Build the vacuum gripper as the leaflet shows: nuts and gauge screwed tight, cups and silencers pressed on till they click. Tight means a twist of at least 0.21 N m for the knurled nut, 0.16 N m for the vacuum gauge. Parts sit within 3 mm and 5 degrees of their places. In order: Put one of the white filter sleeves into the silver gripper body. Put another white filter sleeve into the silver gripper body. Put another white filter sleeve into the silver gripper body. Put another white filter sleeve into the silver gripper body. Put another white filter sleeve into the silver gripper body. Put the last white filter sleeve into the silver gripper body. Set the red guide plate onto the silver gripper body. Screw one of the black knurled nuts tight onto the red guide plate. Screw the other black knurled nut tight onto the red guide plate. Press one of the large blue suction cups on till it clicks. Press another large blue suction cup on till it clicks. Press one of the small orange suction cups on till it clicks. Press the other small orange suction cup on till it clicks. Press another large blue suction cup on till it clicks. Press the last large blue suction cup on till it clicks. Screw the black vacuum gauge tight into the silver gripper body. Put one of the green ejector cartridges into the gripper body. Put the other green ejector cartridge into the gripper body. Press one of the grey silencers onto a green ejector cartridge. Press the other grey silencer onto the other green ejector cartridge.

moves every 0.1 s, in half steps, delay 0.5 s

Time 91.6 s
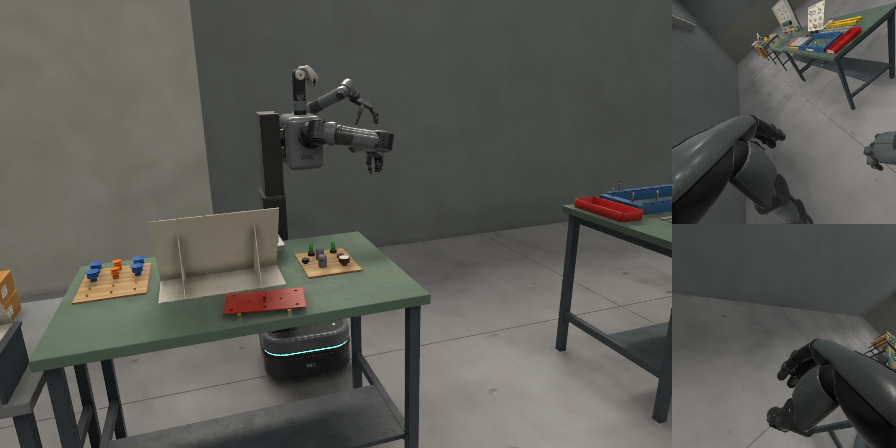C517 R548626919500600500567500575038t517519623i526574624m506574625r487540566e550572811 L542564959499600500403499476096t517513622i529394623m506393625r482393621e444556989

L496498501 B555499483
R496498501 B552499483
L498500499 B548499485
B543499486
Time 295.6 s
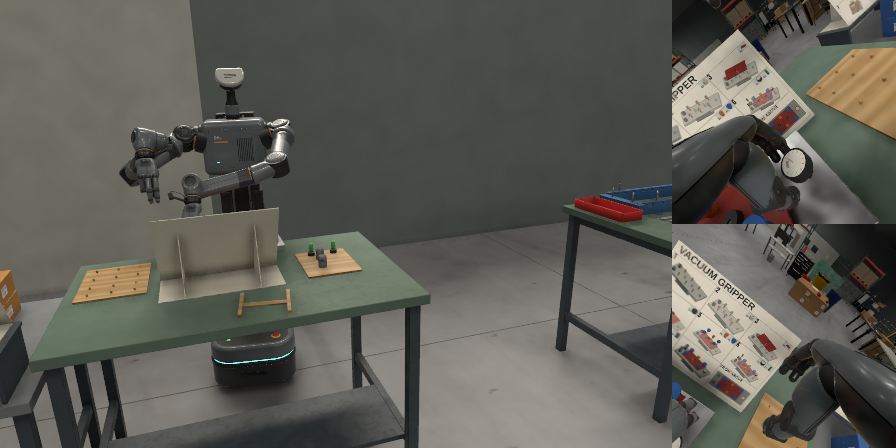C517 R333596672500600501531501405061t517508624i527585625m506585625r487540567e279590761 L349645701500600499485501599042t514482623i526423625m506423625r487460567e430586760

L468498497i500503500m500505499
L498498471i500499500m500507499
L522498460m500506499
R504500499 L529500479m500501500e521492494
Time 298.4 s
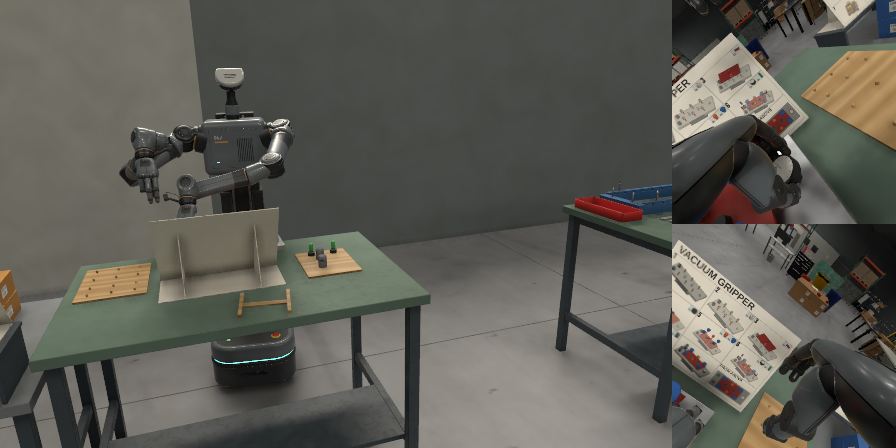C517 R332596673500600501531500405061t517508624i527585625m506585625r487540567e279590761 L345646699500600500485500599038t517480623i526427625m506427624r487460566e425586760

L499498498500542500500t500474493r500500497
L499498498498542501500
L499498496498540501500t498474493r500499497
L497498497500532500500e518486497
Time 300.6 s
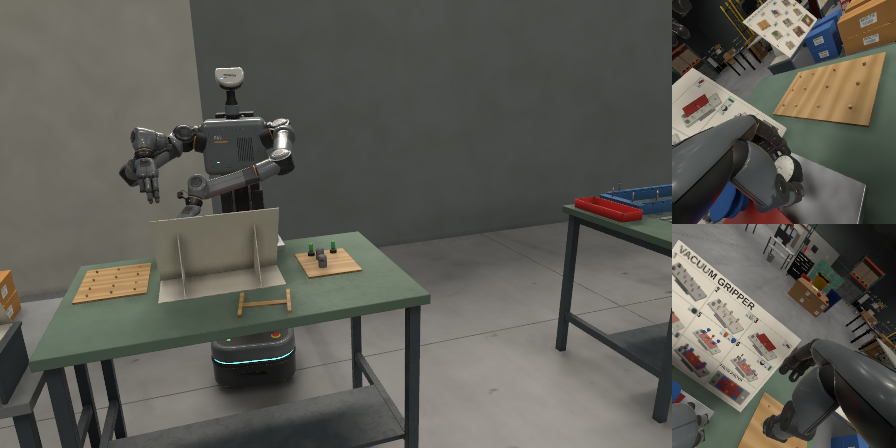C517 R332596672500600501531500405061t517508624i527585625m506585625r487540567e279590761 L345645699500600501531499595038t521481624i526427624m506428624r486458556e435583759

L573458506500498500500r500500503e571474507
L594482508e587486519
L604498507500498500500e589496528
L604500507500498500500e587490533
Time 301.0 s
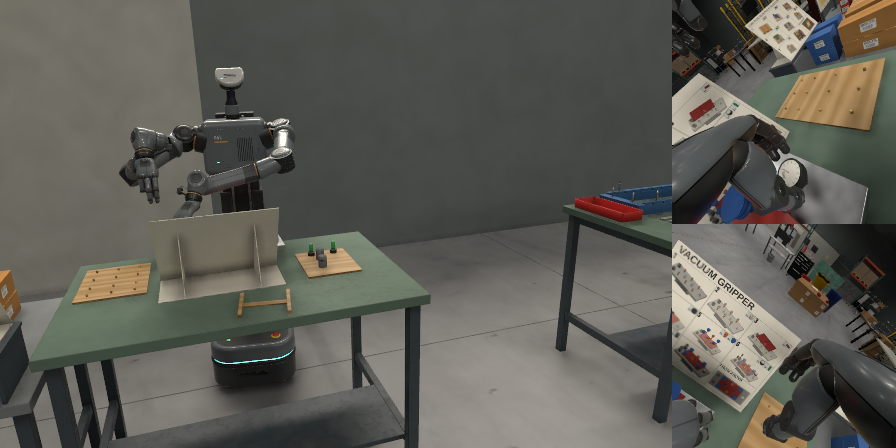C517 R332596672500600501531500405061t517508624i527585625m506585625r487540567e279590761 L345640699500600500531500595050t518487624i526421624m506421624r487459561e436581759

L605502509502498499500
L603502510501498498500
L603502510502496499500
L603500510
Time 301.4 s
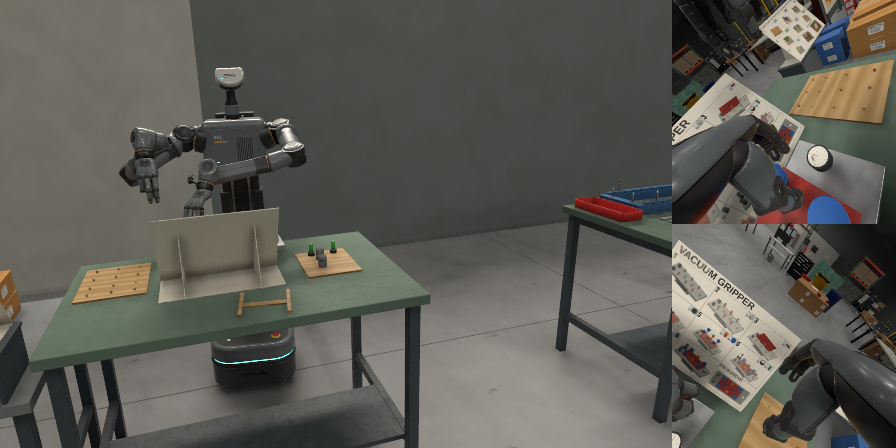C517 R332596673500600501531500405061t517508624i527585625m506585625r487540567e279590761 L359631701500600500530500595050t517487624i527421624m506420625r487460566e451576761

L603500510500498500500e566478556
L605500509499498498500e560474558
L602500508e552472556
L602500508502498499500e549472561
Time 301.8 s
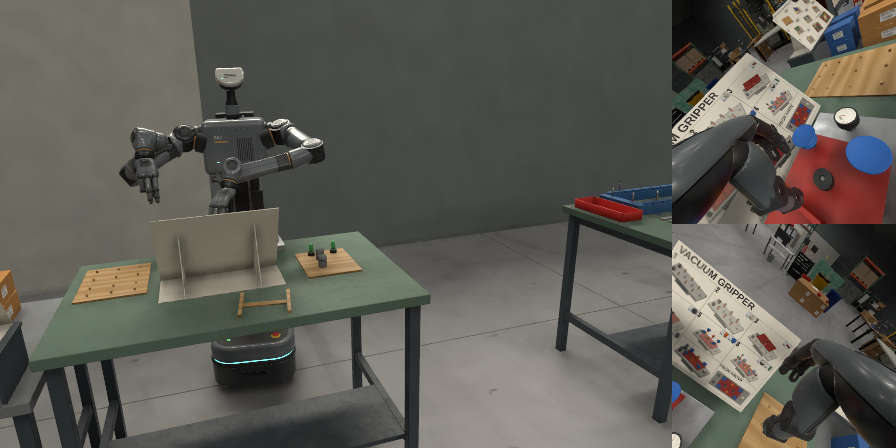C517 R332596672500600501531500405061t517508624i527585625m506585625r487540567e279590761 L385631703500600500528500596050t517487624i527421624m506420625r487460566e474573772

L602502508502496499500e542474561
L600508509e535474556
L596524510500498500500e528480552
Re500500500 L596538508
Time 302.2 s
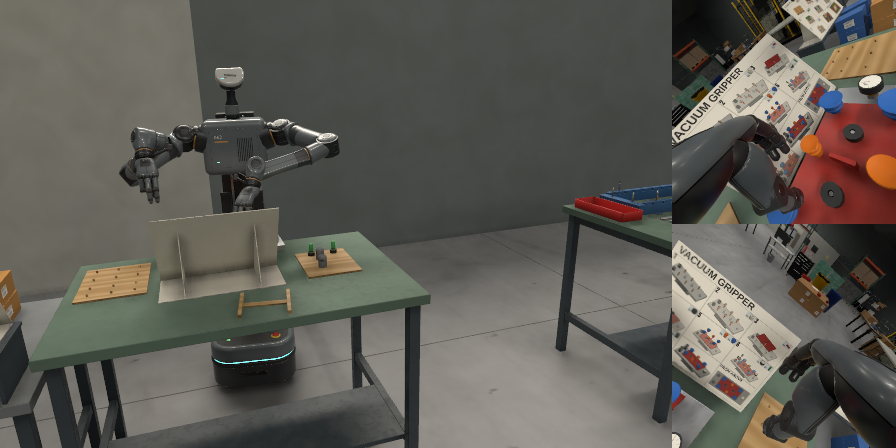C517 R333596672500600501531500405061t517508624i527585625m506585625r487540567e279590761 L407631705500600500527500596050t517487624i527421624m506420625r487460566e487568785

L593544506500498500500
L590546507
L581538506500498500500e510490528
L573536508e507492519
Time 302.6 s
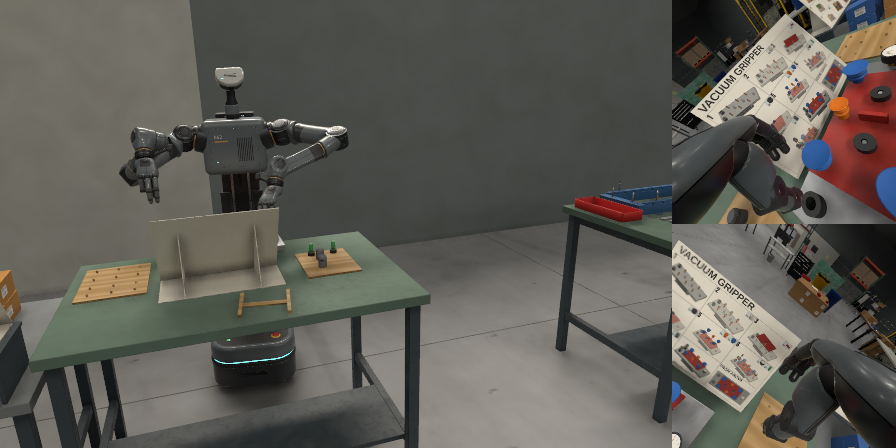C517 R332596673500600501531501405061t517508624i527585625m506585625r487540567e279589761 L429632707500600500525500597050t517487624i527421624m506420625r487460566e495563798

L562532505500498500500e504494515
L547528505
L532528503500498500500
L519524501
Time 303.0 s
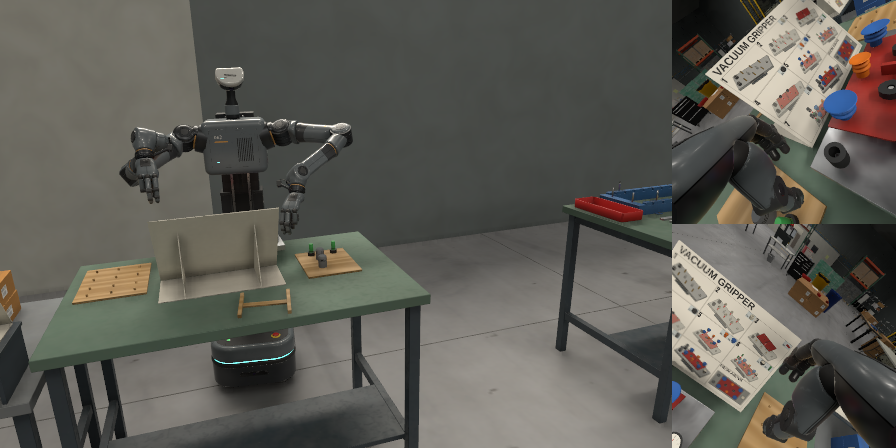C517 R332596672500600500531500405061t517508624i527585625m506585625r487540567e279590761 L447640709500600500524500597050t517487624i527421624m506420625r487460566e498563805

L508512500
hold
hold
L501516502499500498500t499496500i500503501m500504500
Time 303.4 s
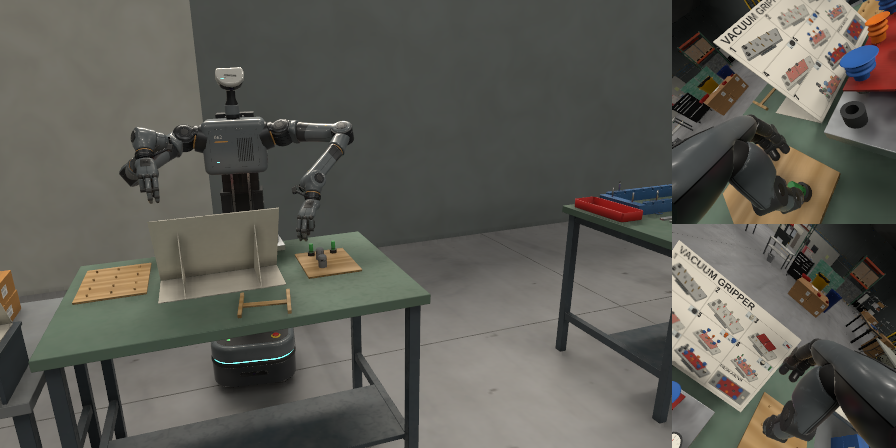C517 R332596673500600500531500405061t517508624i527585625m506585625r487540567e279590761 L461648710500600500523500597050t517487624i527421624m506420625r487460566e499562809

L501530504t499491500i499509501m500509500
L502532501t500497500i500501500m500502499
L502526499t501488498i500505499m500505498r500500499
L498514501t500498500i500504500m500504500r500500501
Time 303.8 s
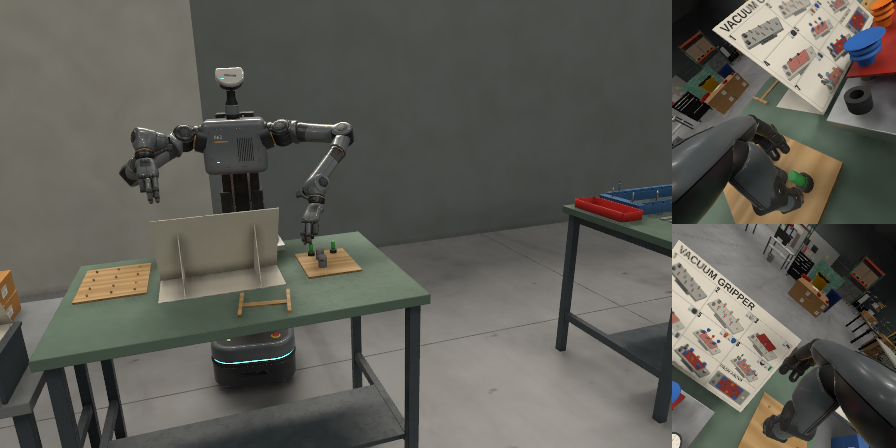C517 R332596672500600501531500405061t517508624i527585625m506585625r487540567e279590761 L463651710500600500522500597050t517487624i527421624m506420625r487460566e499563809

Lt500497500i500505500m500504500
L500500500t500499501i500504500m500503501r500500501
Lt500494499i500503499m500502499r500500499
Lt501484496i499508498m500507498r500500497
